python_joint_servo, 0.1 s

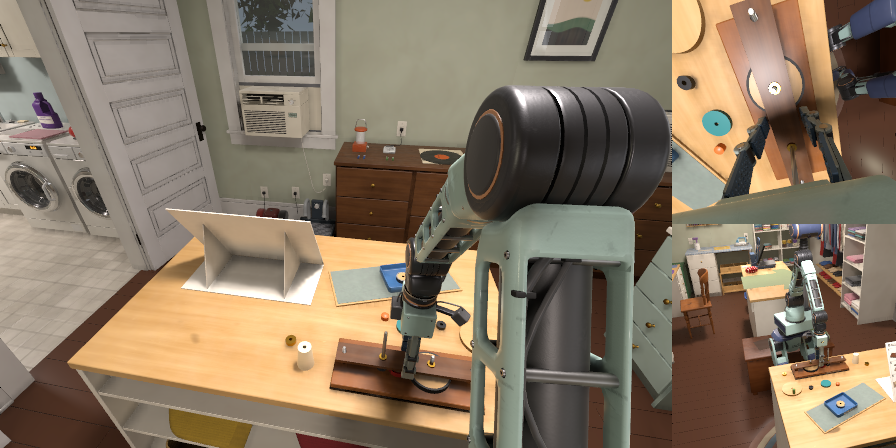R joints 8 25 1 119 -1 36 96, 442 -49 68, -1 0 -100, -98 21 1, 56. Torso joints 385. Base. Camera 10 131 684, 85 -4 -52, -4 -100 0
arm.servo_j([0.136, 0.438, 0.019, 2.075, -0.009, 0.634, 1.672])
arm.gripper.move(0.056)
torso.move(0.385)
base.move(0.000, 0.000, 0.000)

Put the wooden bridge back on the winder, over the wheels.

arm.servo_j([0.137, 0.438, 0.020, 2.076, -0.009, 0.634, 1.671])
arm.gripper.move(0.064)
